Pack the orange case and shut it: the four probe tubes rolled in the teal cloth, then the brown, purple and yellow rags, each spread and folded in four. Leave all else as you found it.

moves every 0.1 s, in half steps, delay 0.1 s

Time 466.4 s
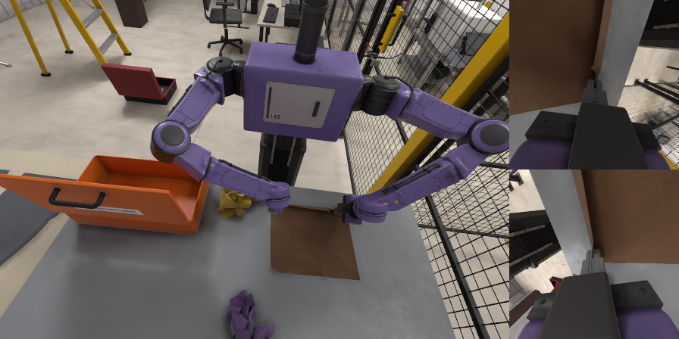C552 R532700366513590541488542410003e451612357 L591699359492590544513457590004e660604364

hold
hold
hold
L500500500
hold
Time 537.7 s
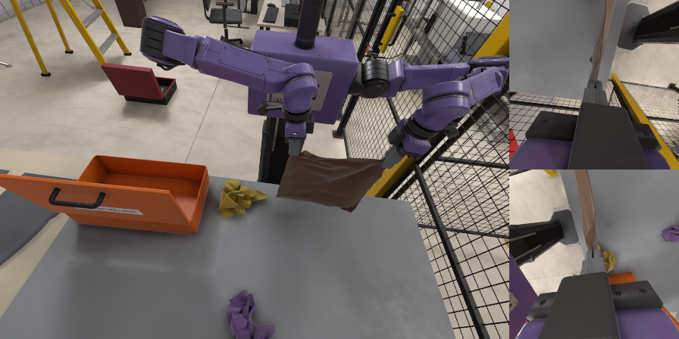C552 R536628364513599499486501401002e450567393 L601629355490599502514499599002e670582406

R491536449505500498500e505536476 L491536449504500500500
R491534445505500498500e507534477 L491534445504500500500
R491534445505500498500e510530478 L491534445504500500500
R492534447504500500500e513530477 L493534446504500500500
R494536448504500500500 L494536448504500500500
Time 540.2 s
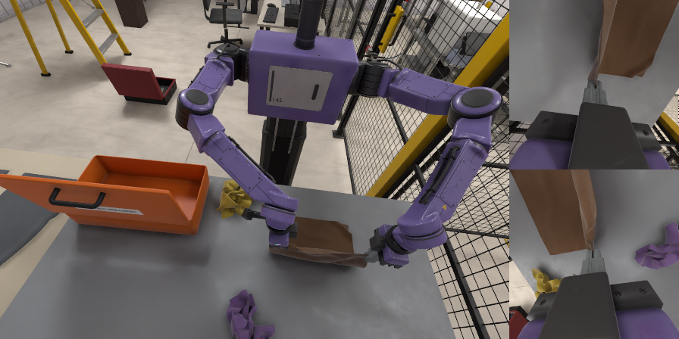C552 R529674314514599498487500401002e466600376 L594674305490599501514500599002e641587369

hold
hold
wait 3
R500500504 L500498504
R498500508497500501500 L500498509497500501500
R500498513494502499500 L503496517496500500500
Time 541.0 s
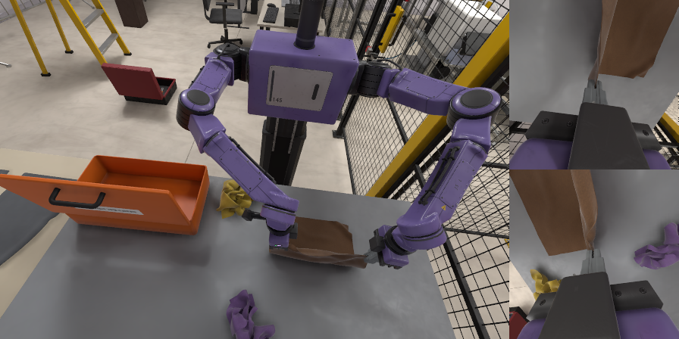C552 R529674314513599498487499401002e466599376 L594674305490599501515501599002e642586370

R501498521491502500500 L505496522491498500500
R501498530488500501500 L504494533488498501500
R501498538486500502500 L505496540486500502500
R503500544484500501500 L505498545485500504500
R505502545484500501500e470482512 L507502546483500503500
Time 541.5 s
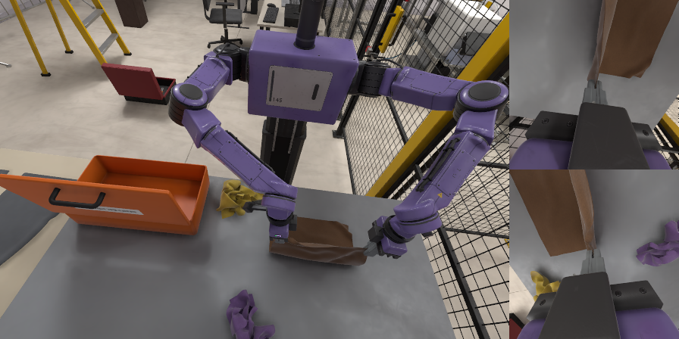C552 R529674320512599489486490401002e460595378 L595673312489599493514509599002e650583376

R505508545484500501500e475486510 L507506546483500503500e546504542
R506512543483500503500e482486509 L505510545483500503500e544510542
R506514543483500503500e488484507 L505514545483500503500e541514540
R505516540483500503500e491486505 L506516543483500503500e538516541
R505518540483500503500e496490505 L506518543483500503500e535520537
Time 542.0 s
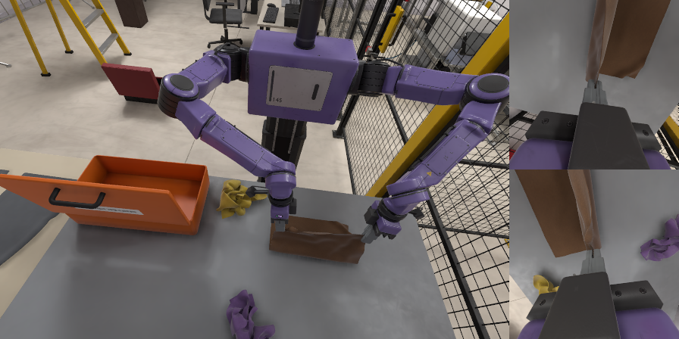C552 R530676330511596476486477404002e455591380 L596675322486597479513522597002e660585386

R505522540483500503500 L504522542481500502500e534522539
R506524538483500503500 L503524539481500502500e530528535
R505526536483500503500 L504526538481500502500
R506528534481500502500 L506528534483500503500
R505532531481500502500 L504532533483500503500
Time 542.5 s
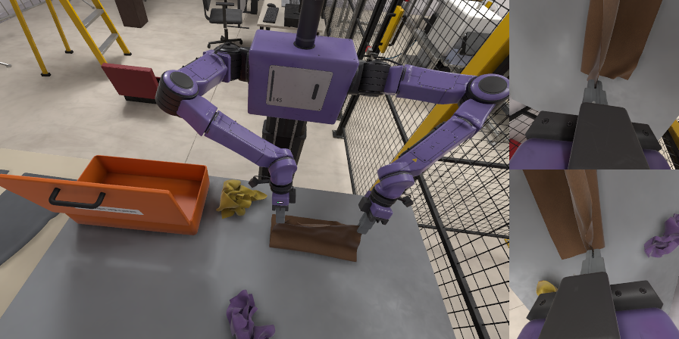C552 R531680338509593464487465407002e456590380 L597680330485593467513535593002e666590392

R504536529483500503500 L503536530483500503500
R503536526483500503500 L504536529481500502500
R504536524483500503500 L503538526481500502500
R503538521483500503500e511536492 L504538524483500503500
R504540520483500503500e511540492 L503540521484500501500
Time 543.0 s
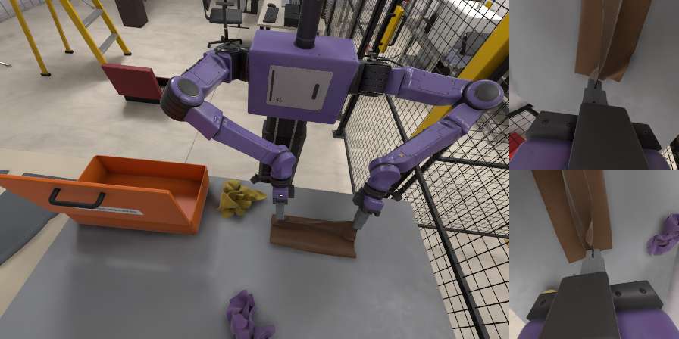C552 R532689344507587451487452413002e459596378 L598689337483587454512549587002e670599399

R503540517484500501500e512542493 L502542519486500502500
R500536513486500502500 L502538514487500500500
R500530509488500501500 L501530512488500501500
R501522507 L501522507
R500514504496500500500 L500514504495500502500
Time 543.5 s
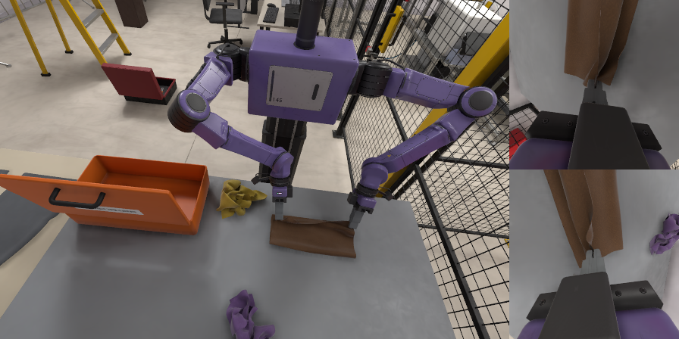C552 R533697347506581442488443419002e462602377 L599696341482582445511557582002e671603399

hold
hold
hold
R501502503
R500502504 L501502503
R499502511497500501500 L500502504498500499500
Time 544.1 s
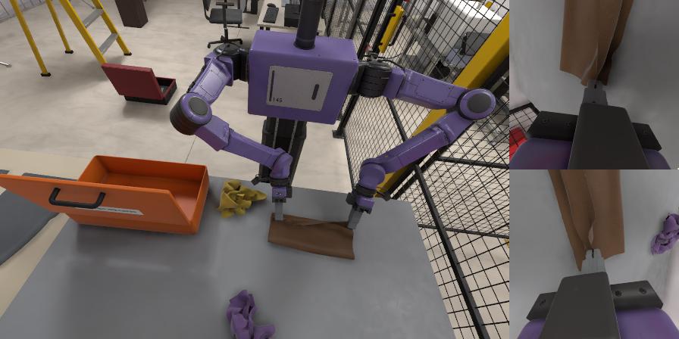C552 R533698348506580440488441420002e463604377 L599698341482581444511559580002e670603399

R497502516 L502502505
R498504519497500501500 L502502505497500501500
R497504521497500501500 L502502505496500500500
R498504521497500501500 L501502507
R498504519496500503500 L501502507496500500500
